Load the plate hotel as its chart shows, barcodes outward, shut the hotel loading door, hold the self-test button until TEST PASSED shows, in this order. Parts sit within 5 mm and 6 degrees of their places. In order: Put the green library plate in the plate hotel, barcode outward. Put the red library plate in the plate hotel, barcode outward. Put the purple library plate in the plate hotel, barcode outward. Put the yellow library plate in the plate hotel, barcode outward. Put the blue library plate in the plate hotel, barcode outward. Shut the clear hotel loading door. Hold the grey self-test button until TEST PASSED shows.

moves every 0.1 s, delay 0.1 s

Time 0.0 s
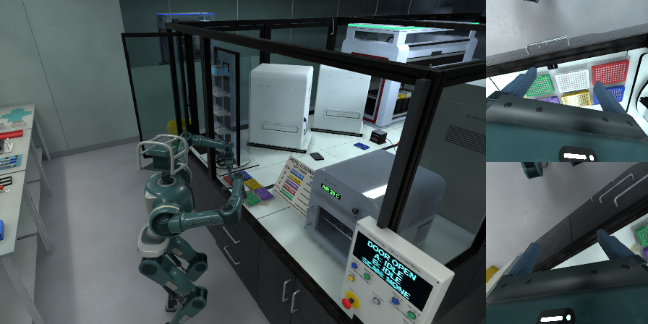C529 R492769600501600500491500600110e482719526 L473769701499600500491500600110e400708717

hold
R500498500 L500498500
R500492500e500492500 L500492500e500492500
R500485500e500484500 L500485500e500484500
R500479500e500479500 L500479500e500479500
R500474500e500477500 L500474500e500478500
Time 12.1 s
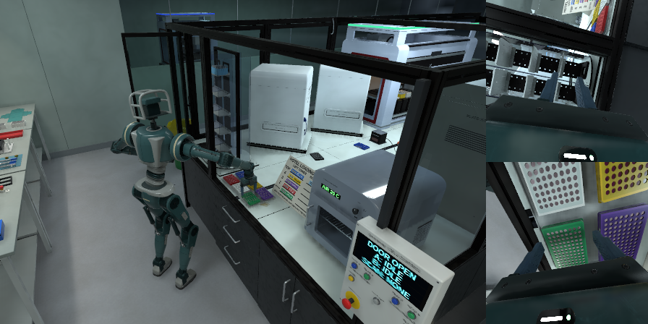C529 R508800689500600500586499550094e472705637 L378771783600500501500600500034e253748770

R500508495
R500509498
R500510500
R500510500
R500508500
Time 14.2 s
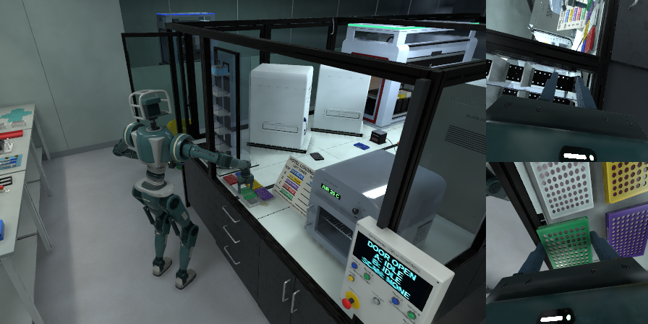C529 R500797691500600500590499544083e470704634 L382779767600500491500600500034e257753769

R448501522499510501500 L508519463500507500500
R449500522500510501500 L506514471500506500500
R449499522500511501500 L505510479500505501500
R450499522500511501500 L503505489
R449500523500511500500 L501502496500501500500
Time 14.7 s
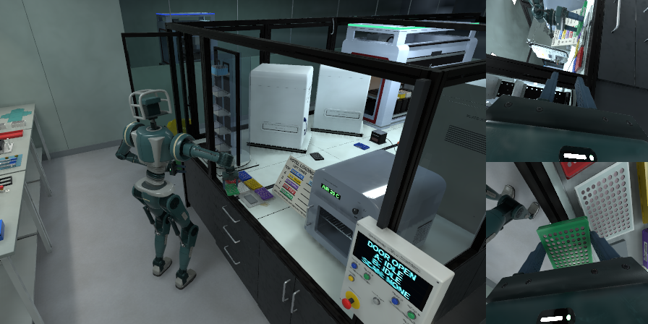C529 R473797703500600500597500526083e472705636 L386787751598500480500600500034e262759767

R450501522500510500500
R449500522500510500500
R449500522500511501500
R449500523500511501500e513515549
R450500523500511500500e511515557
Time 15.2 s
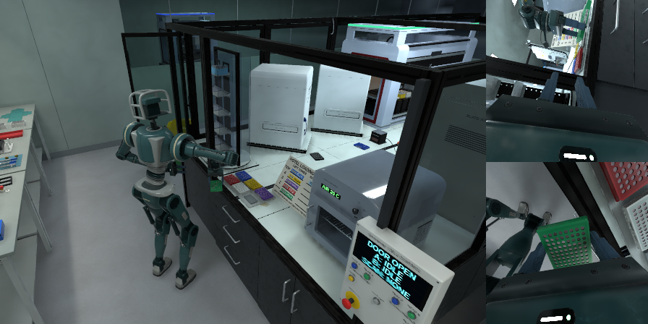C529 R446797715500600500600500507083e479711653 L386787751598500480500600500034e263759767

R452499524500510500500
R454497527500509500500
R458494531499508500500
R462491535499507500500
R464488538500506501500e485508559
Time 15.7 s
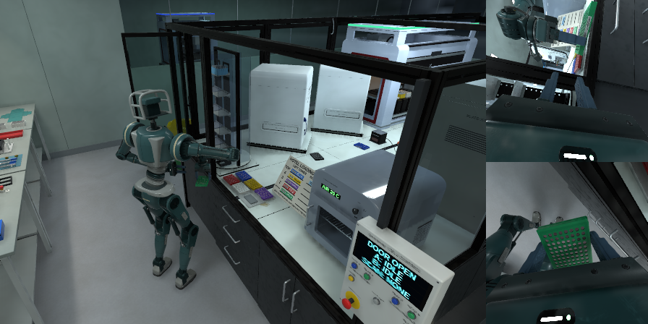C529 R421795730501600500600499490083e481720685 L386787751598500480500600500034e263760767

R466486541501506501500e481504556
R469486541501505500500e479502551
R475489532500504500500
R483492522500503500500
R491496512
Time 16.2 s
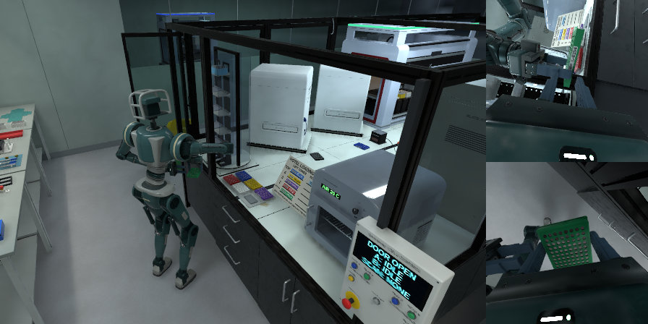C529 R405789749500600500598500481083e471723713 L386787751598500480500600500034e263759767

R496498506
hold
hold
hold
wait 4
L507501494
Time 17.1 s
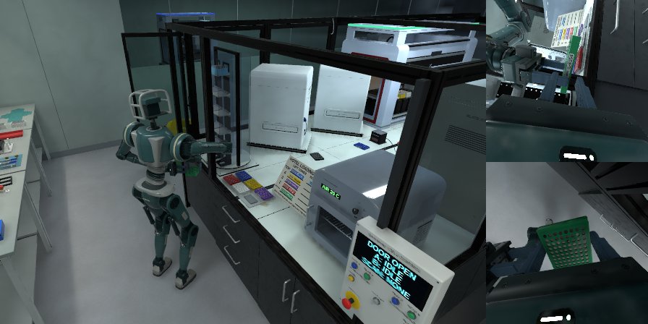C529 R404788752500600500598500480083e469723717 L386787751598500480500600500034e263759767

L514501489
L519501490
L519501494
L515500497
L509500499
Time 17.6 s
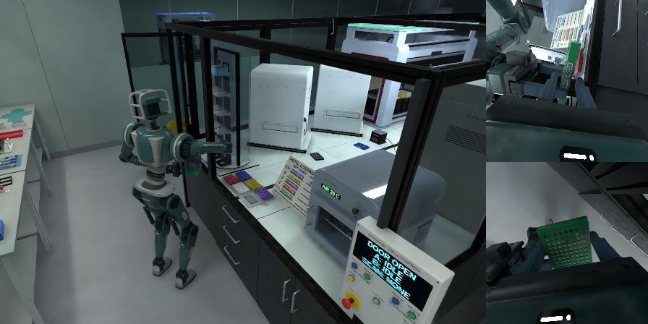C529 R404788752500600500598500480083e469723717 L394788747598500480500600500034e268764765

L504500500
hold
hold
L500500500500500500473
hold
hold
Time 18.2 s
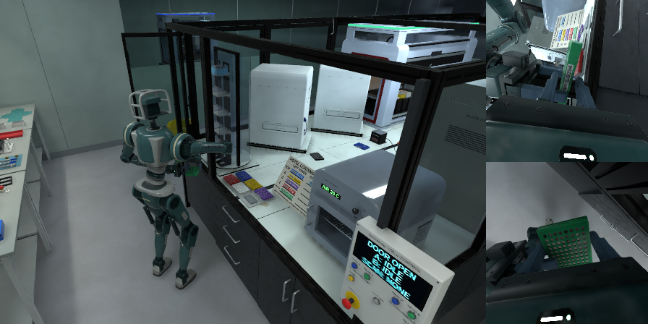C529 R404788752500600500598500480083e469723717 L395788747598500480500600500028e271765765

hold
hold
hold
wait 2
R500500500500500500514
R500500500500500500511
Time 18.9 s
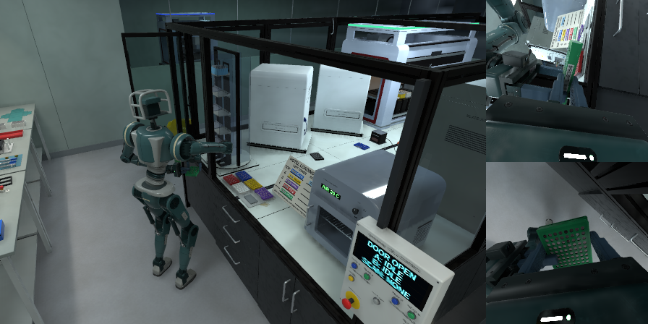C529 R404788752500600500598500480083e469723716 L395788747598500480500600500013e271765765

hold
hold
R500492500
R500477500
R503474494 L499499506500498500500
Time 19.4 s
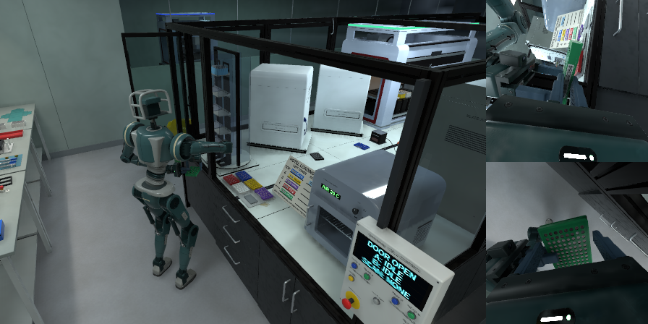C529 R403785752500600500598500480094e469723717 L395788747598500480500600500013e271765765

R509487485 L499498517500495500500
R517501474500502500500 L499496531500492500500
R524511465499505500500 L497494544500489500500
R528520462500510500500 L495489552500486500500
R528528464500514500500 L493483552499484500500
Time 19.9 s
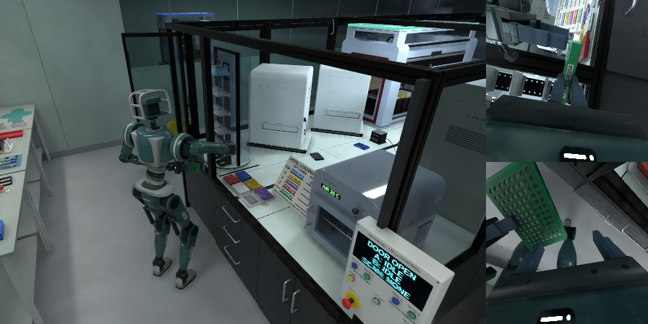C529 R412783740500600500597500475094e475720705 L394786762600500493500600500013e268764764

R529529469500517500500e511503449 L492479551499483500500
R530525475499520500500e507499454 L491477551500483500500
R531519483499524500500e504496460 L491476551500483500500
R532512491500527500500 L490476551500483499500
R532506497500529500500 L490476551500483499500
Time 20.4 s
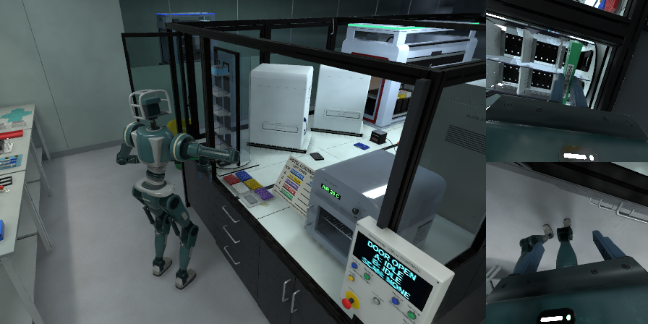C529 R428796726500600500581500441094e481721679 L389774790597501523499600500013e264765757

R531502501500531499500 L490476550500484500500
R531501503500532499500 L494478548500485500500
R531500504500532500500 L502481544500486500500
R532500505500533500500 L515485538500490500500e534514507
R531501506499532500500 L531491529500495500500e540511517
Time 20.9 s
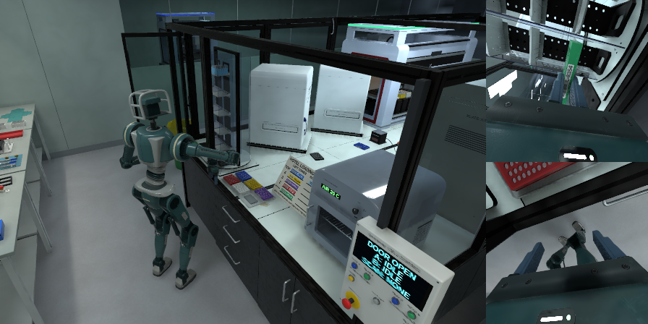C529 R445797727500600500534500406094e481717666 L387762815588500548500600500013e272771753

R530501507499532500500 L541495522e545509519
R529501507500532500500 L544498516e545506516
R528501508500532499500 L538499510e538503513
R527501509500532499500 L528500506e527501509
R527501510500532500500 L517501504
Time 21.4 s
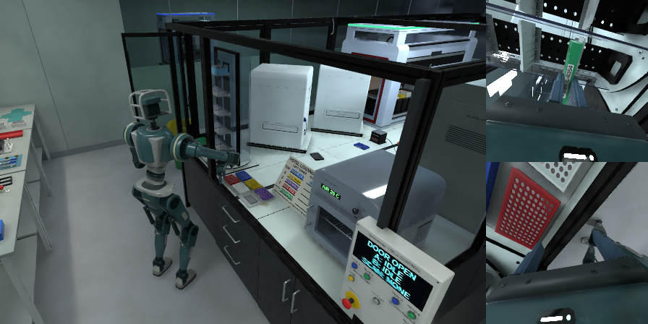C529 R461798731500600500475500403094e481716664 L407761825586500550500600500013e294775761

R527501510500532500500 L509500502
R526502510500532500500 L504499500
R526502510500532499500
R523502509500528499500e501500508
R517501507500520500500e501499507
